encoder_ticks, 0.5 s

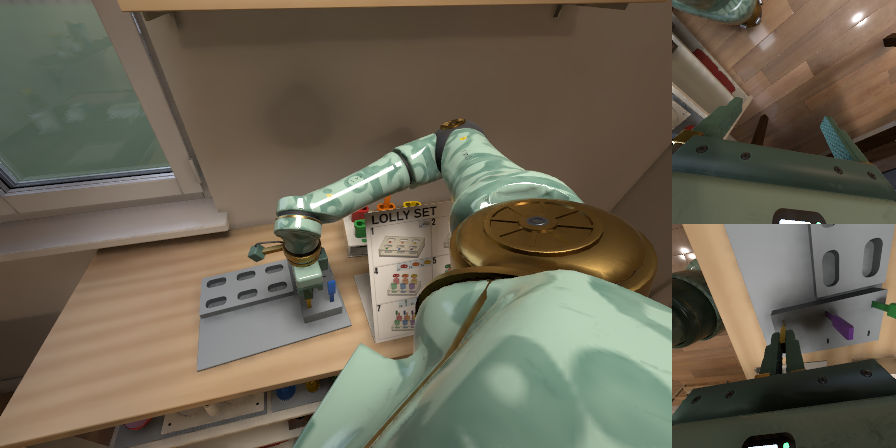R joints 74 69 -94 125 -136 88 -21, 348 -301 907, 0 1 -100, 80 -60 -1, 7. L joints 10 71 -37 105 83 -78 51, 323 430 798, 0 0 -100, 0 100 0, 110. Torso joints 372. Base. Head -54 43. Camera 103 -67 1415, 43 -60 -68, -81 -58 0
2893,2837,973,3467,500,3053,1814,7,2160,2860,1622,3247,2990,1164,2626,110,372,0,0,2048,1431,2534

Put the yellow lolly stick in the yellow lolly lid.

2993,2904,1025,3499,574,3170,1703,0,2160,2860,1622,3248,2990,1163,2627,110,373,0,0,2048,1432,2534
